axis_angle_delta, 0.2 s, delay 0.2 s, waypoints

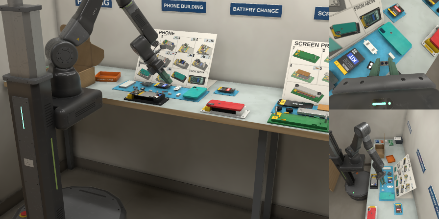R 426 -343 69, 30 -53 -79, -64 -73 24, 23. Camera -1311 -1083 646, 85 37 -36, 40 -92 0

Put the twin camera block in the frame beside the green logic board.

position: -4.0 3.0 -0.1; rotation: 0.79 -0.52 0.33 20.6; gripper: 1.8
